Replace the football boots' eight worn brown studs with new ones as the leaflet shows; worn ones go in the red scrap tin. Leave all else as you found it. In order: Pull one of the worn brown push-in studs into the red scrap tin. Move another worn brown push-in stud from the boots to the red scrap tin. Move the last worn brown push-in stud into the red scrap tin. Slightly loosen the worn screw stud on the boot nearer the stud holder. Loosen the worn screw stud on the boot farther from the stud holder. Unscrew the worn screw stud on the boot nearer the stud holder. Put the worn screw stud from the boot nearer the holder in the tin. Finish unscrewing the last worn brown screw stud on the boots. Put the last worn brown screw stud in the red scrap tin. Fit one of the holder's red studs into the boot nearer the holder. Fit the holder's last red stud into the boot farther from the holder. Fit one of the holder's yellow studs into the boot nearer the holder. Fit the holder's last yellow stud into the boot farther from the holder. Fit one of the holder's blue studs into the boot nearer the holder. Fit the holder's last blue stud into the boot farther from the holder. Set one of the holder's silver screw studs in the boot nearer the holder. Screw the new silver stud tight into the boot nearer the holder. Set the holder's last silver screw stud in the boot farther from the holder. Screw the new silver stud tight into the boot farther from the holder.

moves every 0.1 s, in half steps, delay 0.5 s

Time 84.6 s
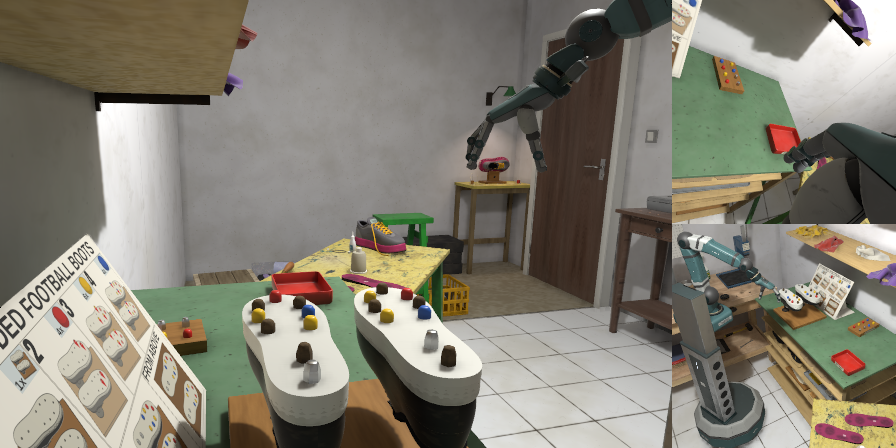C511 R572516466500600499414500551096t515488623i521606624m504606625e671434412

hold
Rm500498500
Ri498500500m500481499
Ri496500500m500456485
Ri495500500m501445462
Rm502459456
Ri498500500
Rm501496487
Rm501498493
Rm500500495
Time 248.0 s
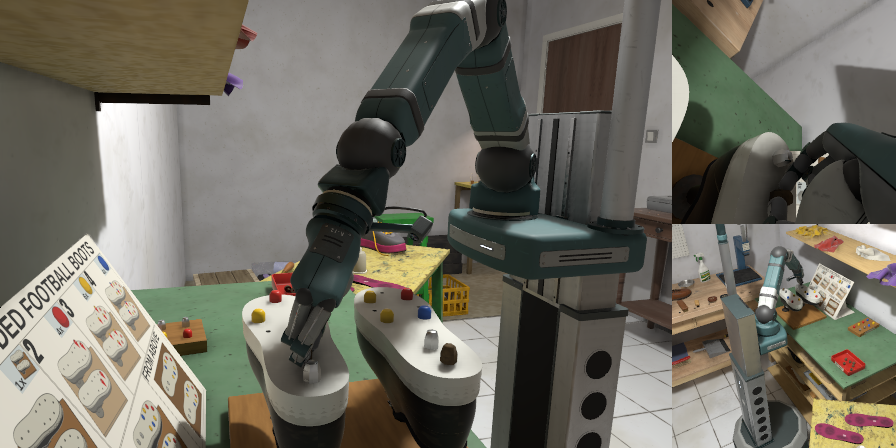C511 R489558367470595507478501403003t519534607i518559609m506545563e550458452

Rt500498500i500502500
Rt500495501i499505500
Rt500492501i499509499m500499503
Rt499496500i499507499m500499506
Rt499498499i499503499
Rm500500506
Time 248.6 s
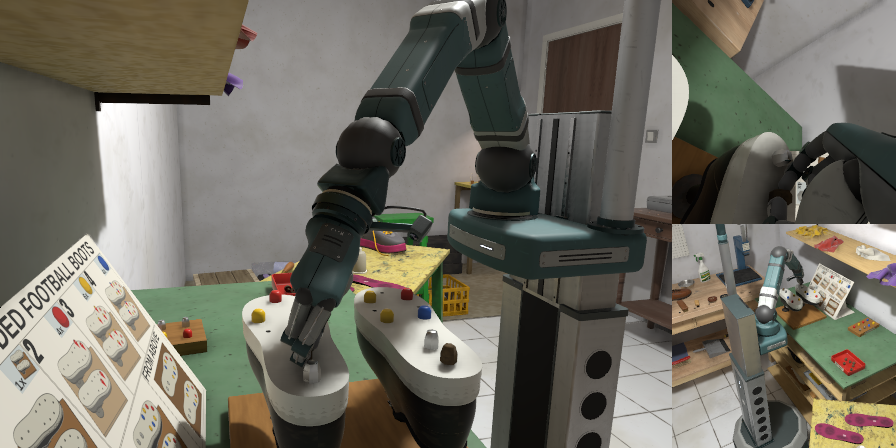C511 R489558367470595507478501402003t519534607i519559609m506545563e550458452

R500498500498508493500t499500499m500500506
R498496499493524481500i500499500
R496494501485548466500
R494494505474574450500m500500501
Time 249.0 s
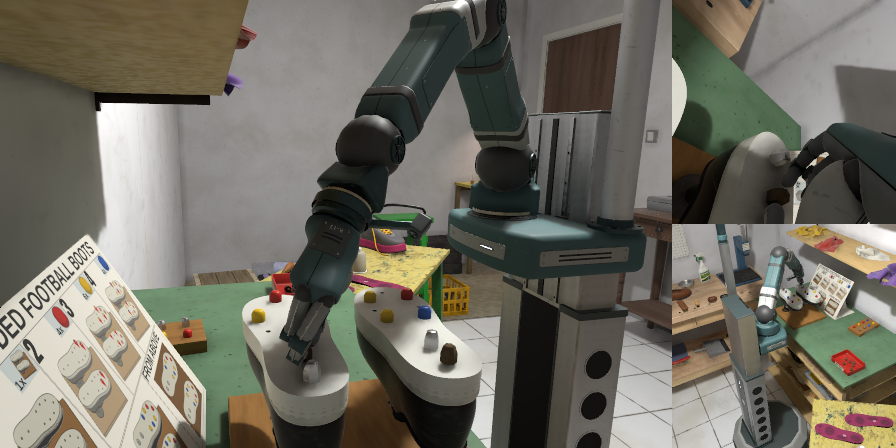C511 R489558367470595507478500403012t519528608i518565609m506544564e550458453

R496494505461590444500
R498496508452594447500
R500500508443586455500
R500502506438576464500
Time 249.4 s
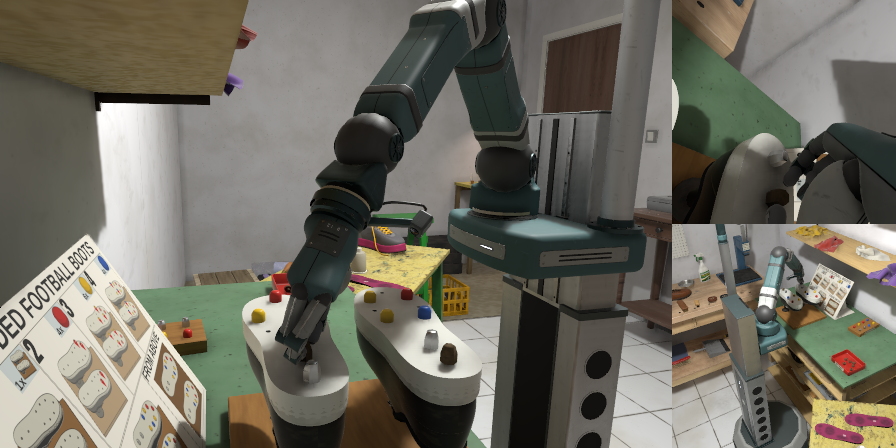C511 R489557367476597507470500404013t517528606i517567608m506543573e550458453

R500506506441558473500
R501510504453540483500
R501512504469522490500
R499512502
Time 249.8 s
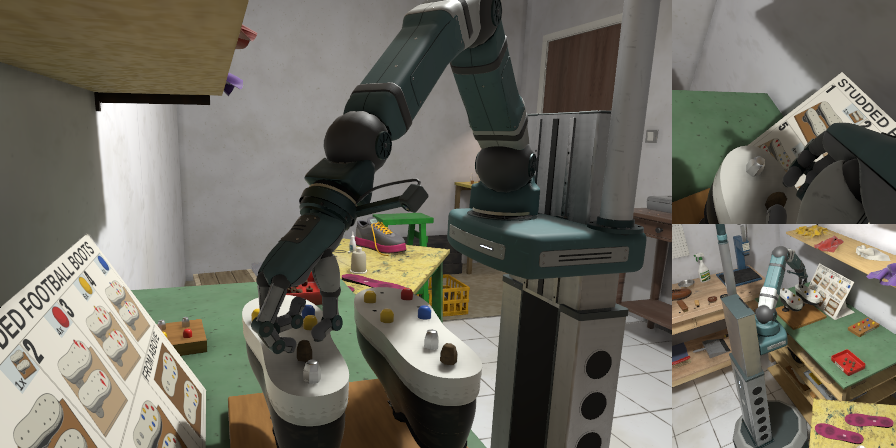C511 R490557367511598485422499437012t517528606i517566608m506543574e549457455

R500508500
hold
R500500500500500500500
hold
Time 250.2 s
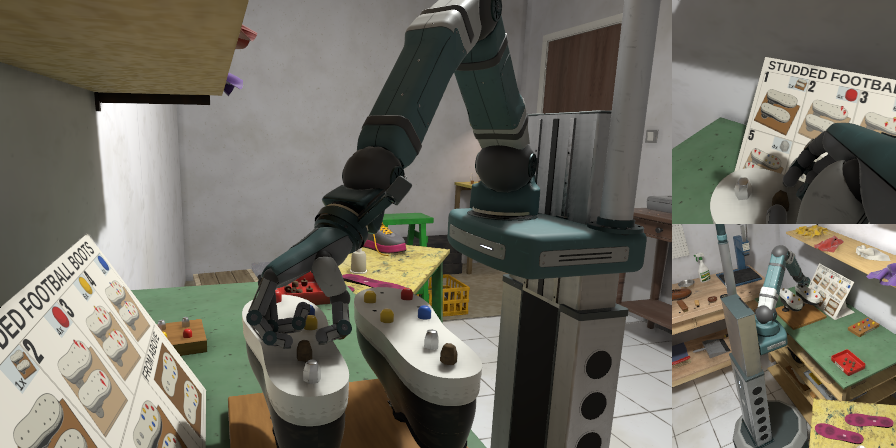C511 R490557366514580442403500476012t517528606i517566608m506543574e549455456

hold
Rt500505500i501495500
hold
Ri500495500
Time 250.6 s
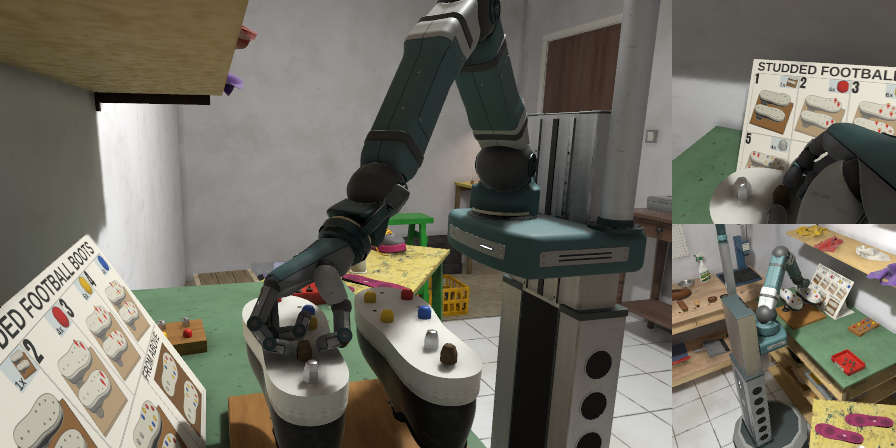C511 R490558366513577437402500480012t517528606i517566608m506543574e549456456

Ri500495500
Rt500501500i500495500
Rt500502500i500499500
Rt500503500i500500499
Rt500502500
Rt501504497i502492496m500500499
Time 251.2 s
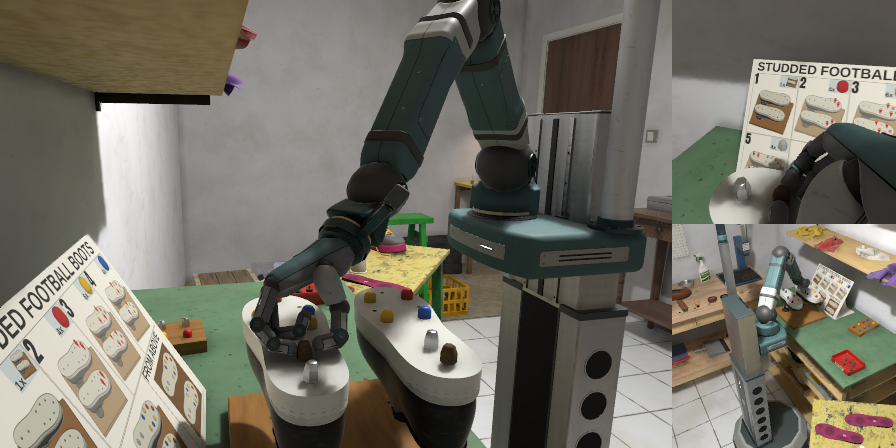C511 R490558366513577437402500480006t517532606i518561608m506543574e549456456

Rt502509494i503487493m500500497
Rt502513492i503483490
Rt502516491i503482489m500500497
R501498498508496502500m500500497
R501496498519486506500m500500497
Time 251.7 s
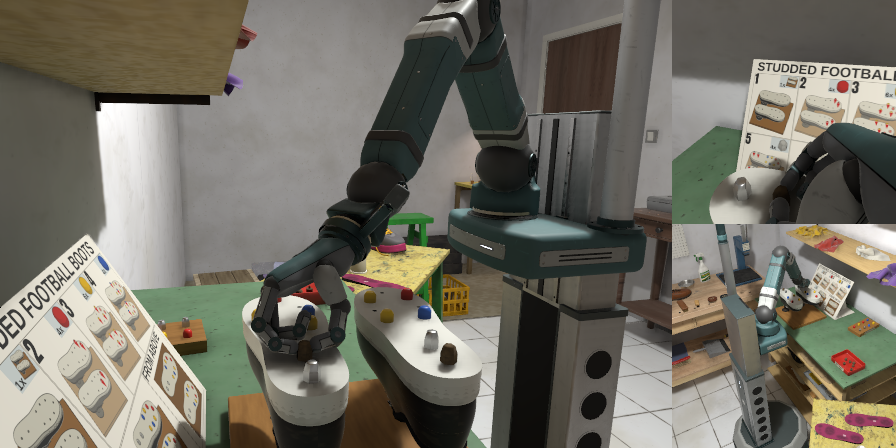C511 R490558366513577437402500480003t517535607i518560608m506543574e549456456

R501494498531478510500t502517490m500500497
R501494498538470512500m500500497
R501494496539464516500
R501494496538458518500m500500497
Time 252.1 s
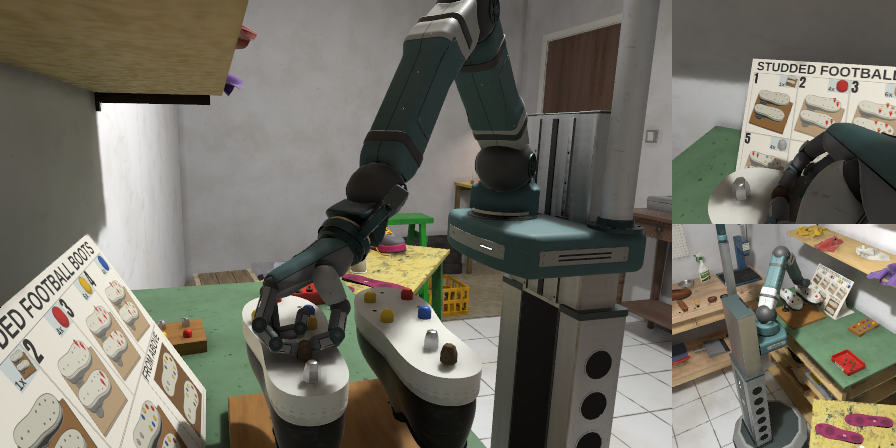C511 R490558366513577437402500480003t518534606i519559608m506543570e548456456

R501494498534456519500
R501496498531456522500
R501496498526454523500m500501498
R501496498526454525500
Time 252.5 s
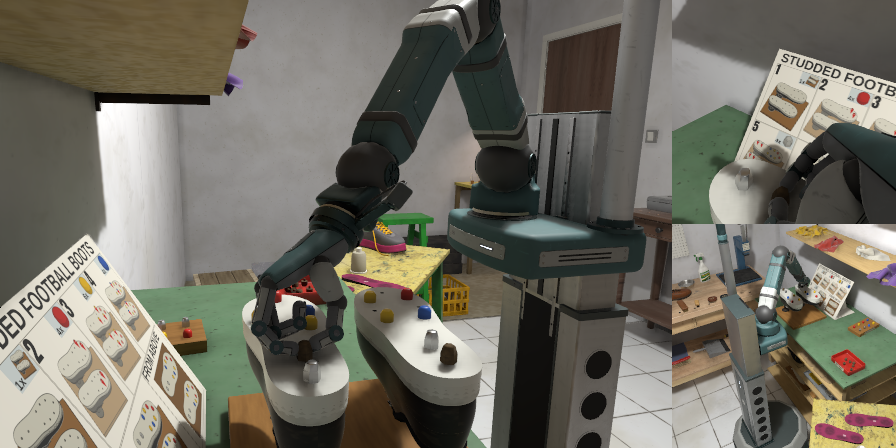C511 R490559367516590459407500463003t518534607i518559609m507544566e549456456

R503496499523454526500
R503496499519454527500t500515490i504484490
R503496499518454529500t500517489i504482488
R503496499516454530500t500515490i504484489m500501500
